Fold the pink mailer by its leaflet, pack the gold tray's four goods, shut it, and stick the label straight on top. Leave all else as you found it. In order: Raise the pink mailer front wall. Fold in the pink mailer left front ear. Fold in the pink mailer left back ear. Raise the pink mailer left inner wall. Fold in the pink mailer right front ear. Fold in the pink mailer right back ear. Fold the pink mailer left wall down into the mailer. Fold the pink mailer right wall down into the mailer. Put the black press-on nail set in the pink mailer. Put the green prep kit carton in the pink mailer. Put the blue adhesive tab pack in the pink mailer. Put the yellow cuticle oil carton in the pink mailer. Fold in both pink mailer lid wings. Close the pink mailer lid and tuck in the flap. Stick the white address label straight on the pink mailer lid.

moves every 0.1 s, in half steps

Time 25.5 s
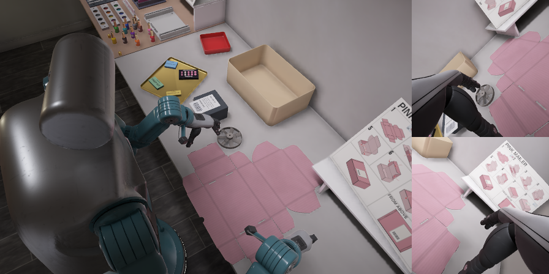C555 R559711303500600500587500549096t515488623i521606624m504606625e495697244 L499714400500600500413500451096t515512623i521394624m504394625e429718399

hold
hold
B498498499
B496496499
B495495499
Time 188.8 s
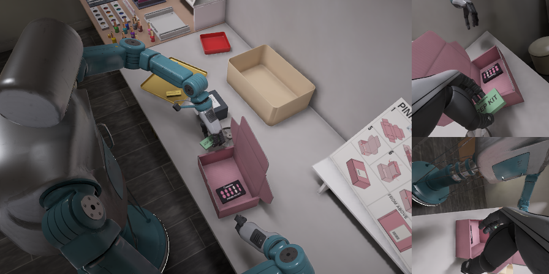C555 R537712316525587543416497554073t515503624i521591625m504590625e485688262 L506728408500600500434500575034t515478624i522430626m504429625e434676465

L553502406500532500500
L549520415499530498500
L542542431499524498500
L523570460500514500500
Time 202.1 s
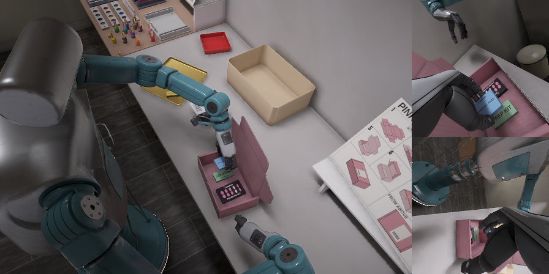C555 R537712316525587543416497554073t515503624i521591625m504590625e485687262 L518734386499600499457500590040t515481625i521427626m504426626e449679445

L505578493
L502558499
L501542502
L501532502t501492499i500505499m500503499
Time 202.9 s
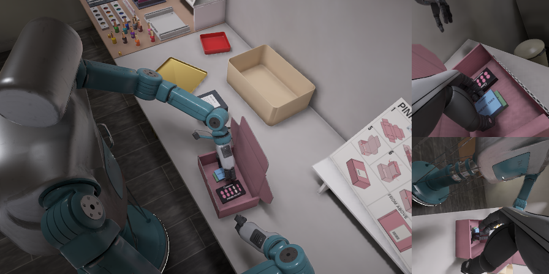C555 R537712316525587543416497554073t515503624i521591625m504590625e485687262 L519750385500600500458500591043t515483625i521425626m504425626e449686438

Lt500502500i500497500m500497500
Lt500505500i500494500m500494500
Lt500504500m500495500
Li500497500
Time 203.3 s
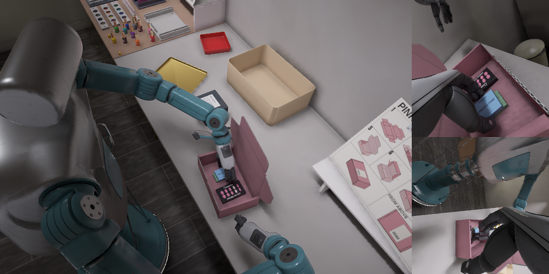C555 R537712316525587543416497554073t515503624i521591625m504590625e485687262 L519750385500600500458500591053t514487625i521419626m504419626e449686438

Lt501500500
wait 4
L500474500
L500444500e507472528
L499416503
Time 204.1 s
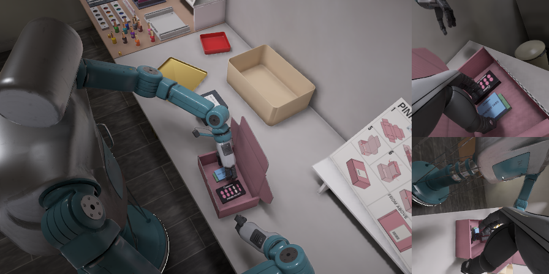C555 R537712316525587543416497554073t515503624i521591625m504590625e485687262 L519744385500600500457500591053t515487625i521419626m504419626e449683441

L492408511
L478426538500502500500
L459456566500506500500
L448482584500508500500
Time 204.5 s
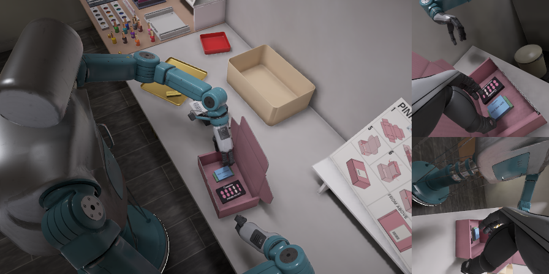C555 R537712316525587543416497554073t515503624i521591625m504590625e485688262 L514728393501600500459500591053t515487625i521419626m504419626e446677453

L447496589501508502500e443494571
L448500591501506502500e442492564
L451500594498506501500e441492558
L458502597498508501500
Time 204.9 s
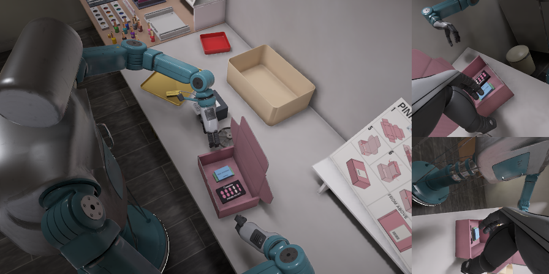C555 R537712316525587543416497554073t515503624i521591625m504590625e485687262 L504728410501600500463500593053t515487625i521419626m504419626e433676467

L462502599501508502500
L464500600501508502500
L469500600500506500500
L469500600500506500500
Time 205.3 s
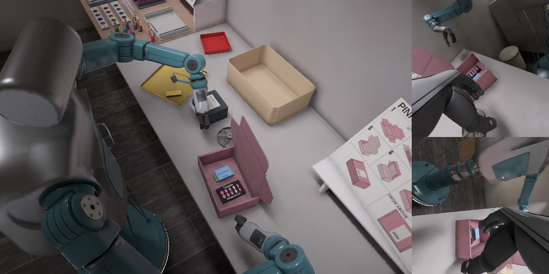C555 R537712316525587543416497554073t515503624i521591625m504590625e485687262 L496728432500600500469500595053t515487625i521419626m504419626e422674475

L467500601501508502500
L464500600501508502500
L461502598501508502500t500497500i500503500m501504500e470482519
L457502595500506500500t500495500i500505500m501506500
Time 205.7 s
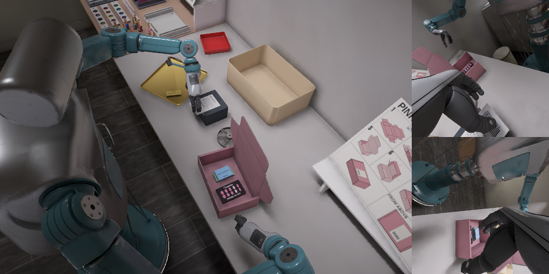C555 R537712316525587543416497554073t515503624i521591625m504590625e485687262 L488728453500600500474500597052t515487625i521419626m504419626e414672479

L454500594500506500500t500495500i500505500
L448500591501506502500t500496499m500501499
L441500588503506501500t500499500m500501500
L438506585502508499500t500499500
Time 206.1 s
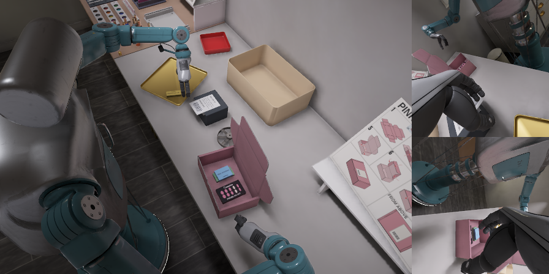C555 R537712316525587543416497554073t515503624i521591625m504590625e485687262 L477728473500600500478500598042t515481624i521424626m504424625e407669483

L437518581500508500500
L445540570501506502500
L455560555501504502500
L475564533e514516492
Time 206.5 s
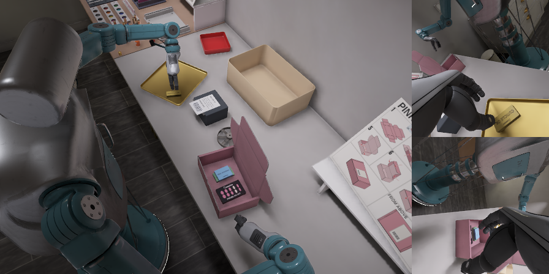C555 R537712316525587543416497554073t515503624i521591625m504590625e485687262 L464736491500600500484500599041t515481625i521425626m504425626e404671483

L491556512
L499532503
hold
hold
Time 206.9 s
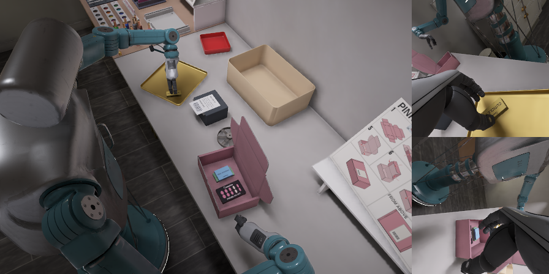C555 R537712316525587543416497554073t515503624i521591625m504590625e485688262 L462743493500600500484500599041t515481625i521425626m504425626e407673481

L500500500
L500502500
L502514499
L503526501
L503530501
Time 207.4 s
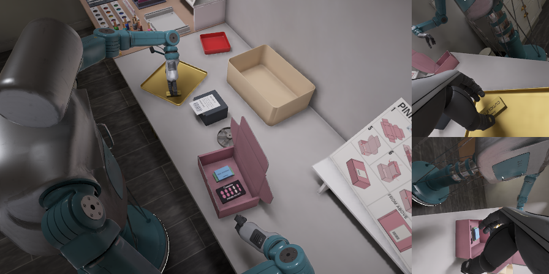C555 R537712316525587543416497554073t515503624i521591625m504590625e485688262 L462746493500600500484500599041t515481625i521425626m504425626e408675480

L502528499
L500526500
L500522500
L500514500
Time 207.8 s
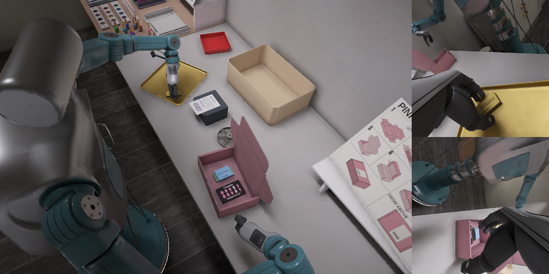C555 R537712316525587543416497554073t515503624i521591625m504590625e485688262 L463752493500600500484500599041t515481625i521425626m504425626e411677478

hold
hold
Lt500497500i500504500m500504500
Lt500492500i500509500m500509500
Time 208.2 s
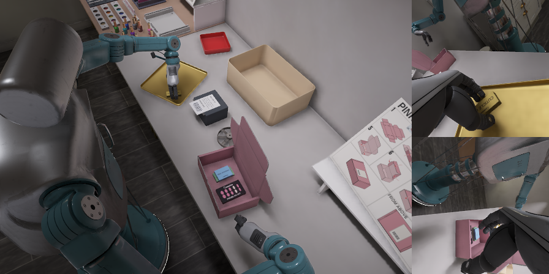C555 R537712316525587543416497554073t515503624i521591625m504590625e485688262 L463753492500600500484500599038t515480625i521427626m504427626e412678478

Lt500497500i500504500m500503500
Lt500494499i500504499m500502499
Lt500499500i500503500m500503500
Lt500496500i500506500m500505500
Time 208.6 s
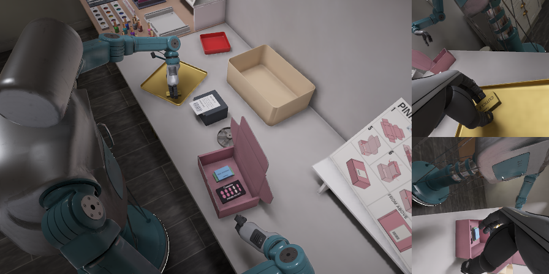C555 R537712316525587543416497554073t515503624i521591625m504590625e485688262 L463753492500600500484500599028t516475624i521432625m504431625e412678478

Lt499497500
Lt499498500m500504500
Lt500496499i500502499m500501499
Lt501492498i500504498m500502499
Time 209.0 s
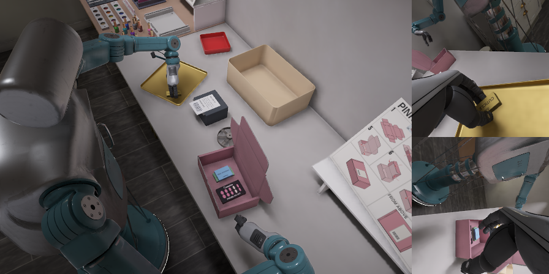C555 R537712316525587543416497554073t515503624i521591625m504590625e485688262 L463752492500600500484500599025t515474625i521435626m504435626e412678478

Lt501488497i500506498m500503498
Lt501490497
Lt501490498i499507499m500504499
Li499507498
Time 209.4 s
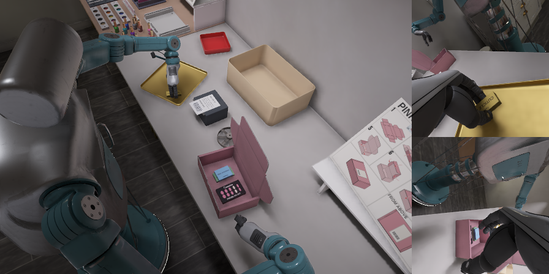C555 R537712316525587543416497554073t515503624i521591625m504590625e485688262 L463753493500600500484500599023t515473624i521435625m504434625e412678478

hold
hold
hold
hold
L500472500
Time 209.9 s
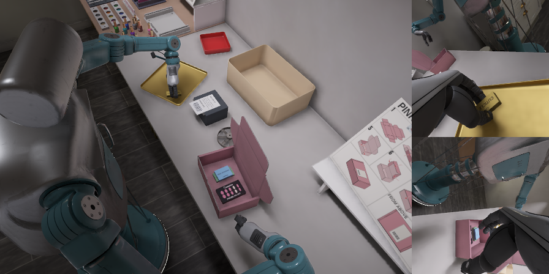C555 R537712316525587543416497554073t515503624i521591625m504590625e485688262 L463753492500600500484500599023t515473624i521436625m504435625e412678478

L502442499
L502416499
L507406492
L525418467500498500500e484464516
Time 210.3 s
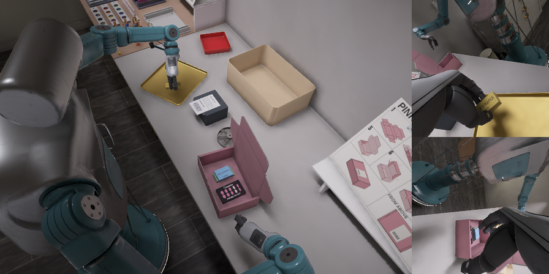C555 R537712317525587543416497554073t515503624i521591625m504590625e485688262 L463736492500600500484500599023t515473624i521436625m504435625e405671483

L545440441500496500500
L558468424498494501500
L565488416498494501500
L565498411500494500500
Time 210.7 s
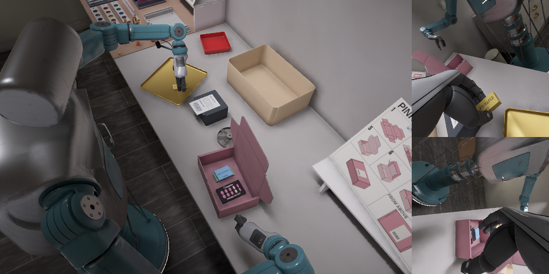C555 R537712316525587543416497554073t515503624i521591625m504590625e485687262 L473728479500600500481500598023t515473624i521436625m504435625e408669483

L559500410499494498500
L553500406499494498500e533508486
L549500404500494500500e533506486
L544500402500494500500e534508483
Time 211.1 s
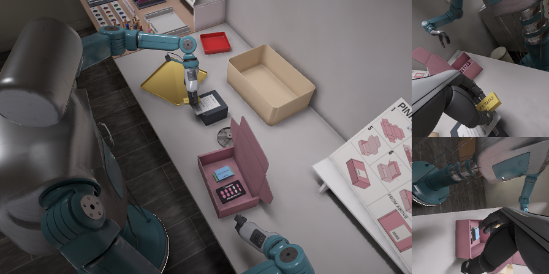C555 R537712317525587543416497554073t515503624i521591625m504590625e485687262 L487728457500600501476499597023t515473624i521436625m504435625e415671479

L539500398497494499500e533512481
L535498398499494498500
L532500397500494500500
L532500397500494500500
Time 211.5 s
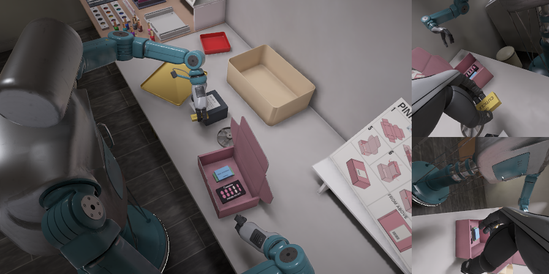C555 R537712317525587543416497554073t515503624i521591625m504590625e485688262 L495728434499600500471499596023t515473624i521436625m504435625e423674475

L532500397499494498500
L535500398499494498500
L537500399500494500500e553504456
L542500399500492500500e557500450
